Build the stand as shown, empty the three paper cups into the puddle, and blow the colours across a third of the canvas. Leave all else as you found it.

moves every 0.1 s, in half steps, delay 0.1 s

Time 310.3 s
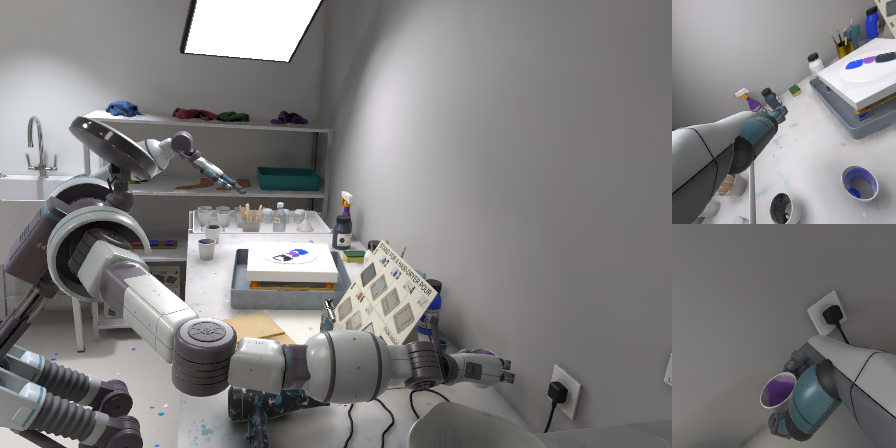C516 R600663532535542583592498462053t522520653i530594655m506592655e445634475 L381632784501600499403501474035t573372592i538323619m506310626e256629759

R500550500
R500524502
R500504498
hold
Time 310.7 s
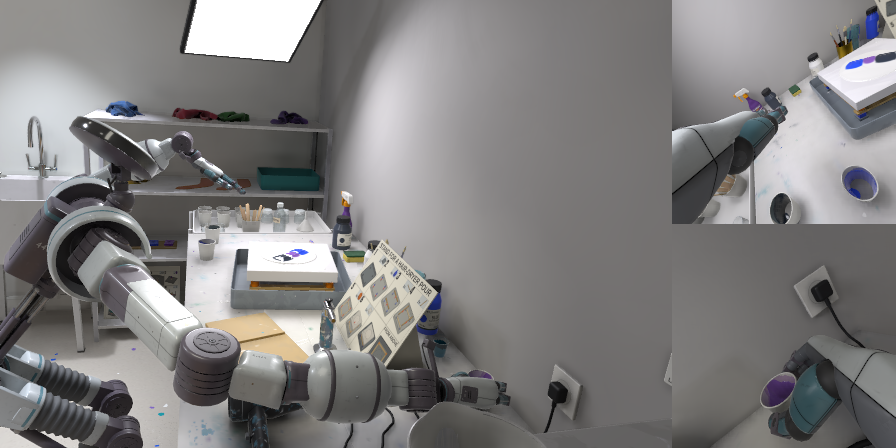C516 R600675532535542583592498462053t522520653i530594655m506592655e446639477 L381632784501600499403501474035t573372592i538323619m506310626e256629759

R500500500
hold
hold
hold
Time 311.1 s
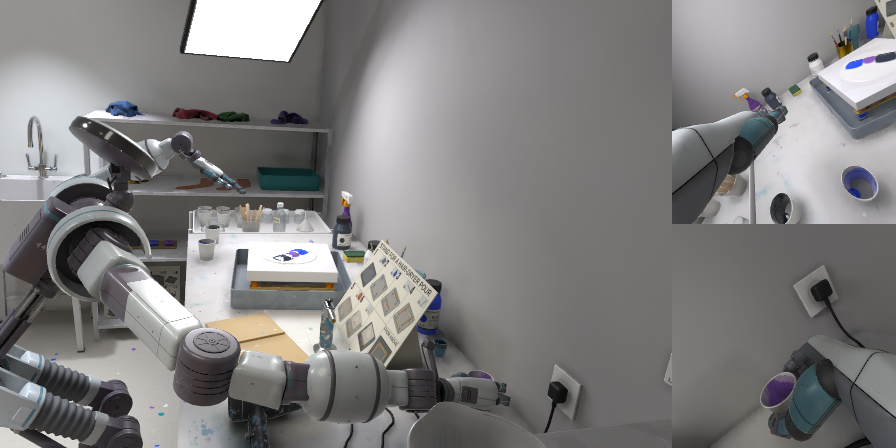C516 R600675532535542583592498462053t522520653i530594655m506592655e446639477 L381632784501600499403501474035t573372592i538323619m506310626e256629759

hold
hold
hold
Rt500503500m499499499
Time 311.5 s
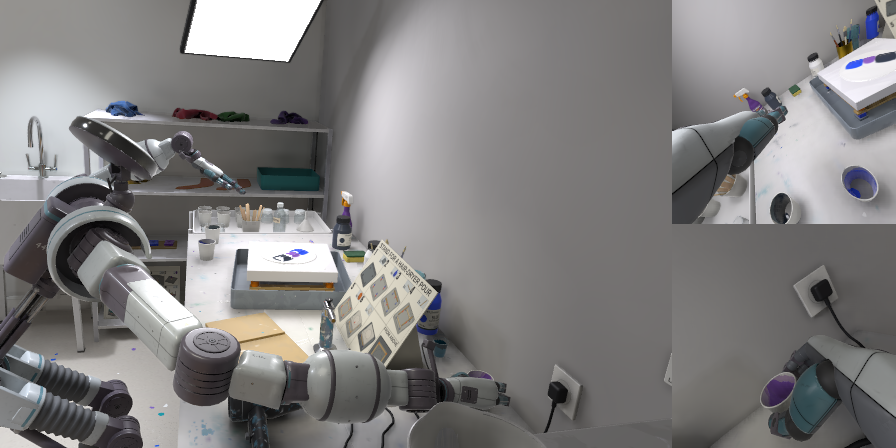C516 R600675532535542583592498462053t522520653i530594655m506592655e446639477 L381632784501600499403501474035t573372592i538323619m506310626e256629759

Rt500501500i500499500m500499500
Rt500499500i500501500m500501500
hold
Rt500499500i500501500m500502500
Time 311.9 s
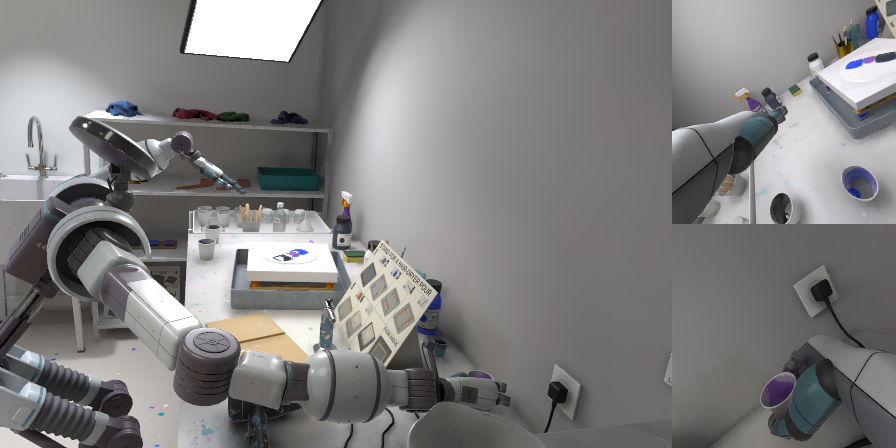C516 R600675532535542583592498462054t522519653i530595655m506592655e446639477 L381632784501600499403501474035t573372592i538323619m506310626e256629759

Rt500499500i500501500
Rt500497500i500504500m500503500
Rt500493500i500507500m500508500
Rt500491500i500509500m500512500
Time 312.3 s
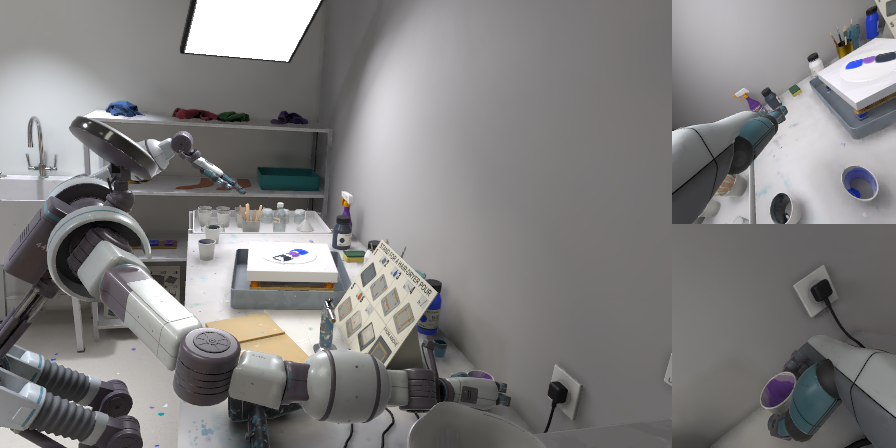C516 R600675532535542583592498462058t522517653i530597655m506595655e446639477 L381632784501600499403501474035t573372592i538323619m506310626e256629759

Rt500489500i500510500m500513500
Rt500489501i500511500m500512500
Rt500491501i500509500m500509500
Rt500496500
